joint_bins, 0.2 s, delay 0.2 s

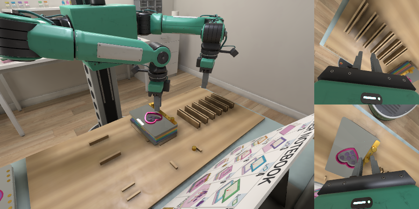R joints 99 18 -105 98 -83 77 -143, 551 -8 75, 0 0 -100, -66 75 0, 22. L joints 88 45 -84 102 89 -94 -92, 592 220 121, 1 0 -100, 51 -86 1, 24. Torso joints 551. Base. Camera 996 -348 449, -67 50 -55, 60 80 0

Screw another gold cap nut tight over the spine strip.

128 128 128 128 128 128 128 1 128 128 128 128 128 128 128 57 128 128 128 128
